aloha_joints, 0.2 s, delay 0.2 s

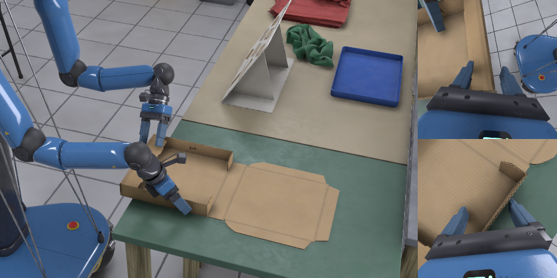R joints -4 16 85 17 -76 138, 623 -113 803, 40 31 -86, 70 -71 7, 90. L joints 4 2 103 42 -101 72, 455 95 823, 5 -65 -76, -91 29 -30, 60. Torso joints 643. Base. Camera 1056 -1324 1999, -22 77 -60, 96 29 3
[0.068, 0.038, 1.792, 0.730, -1.764, 1.264, 0.64, -0.073, 0.286, 1.481, 0.292, -1.321, 2.413, 0.96, 0.643, 0.000, 0.000, 0.000]

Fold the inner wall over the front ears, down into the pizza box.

[0.053, 0.050, 1.729, 0.781, -1.735, 1.552, 0.38, -0.079, 0.284, 1.462, 0.279, -1.303, 2.397, 0.95, 0.642, 0.000, 0.000, 0.000]
